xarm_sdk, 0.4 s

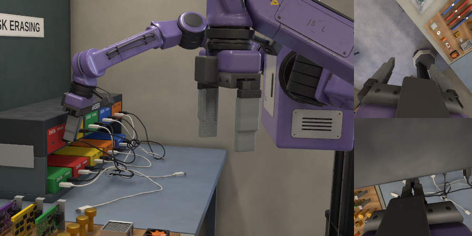R 664 -82 1027, 27 -3 -96, -13 -99 0, 11. L 255 523 1161, 0 0 -100, 48 -88 0, 94. Base. Camera 281 1201 1292, 7 -99 -16, -100 -7 2
right.set_servo_cartesian([664.3, -82.3, 1026.7, -179.9, -15.6, -7.3])
right.set_gripper_position(98)
left.set_servo_cartesian([255.0, 522.9, 1161.1, 179.9, 0.0, 28.9])
left.set_gripper_position(850)
base.move(0.0, 0.0, 0.0)

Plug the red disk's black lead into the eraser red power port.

right.set_servo_cartesian([678.6, -84.3, 1026.7, -179.7, -16.3, -7.3])
right.set_gripper_position(0)
left.set_servo_cartesian([256.0, 523.1, 1160.8, 179.9, 0.0, 28.9])
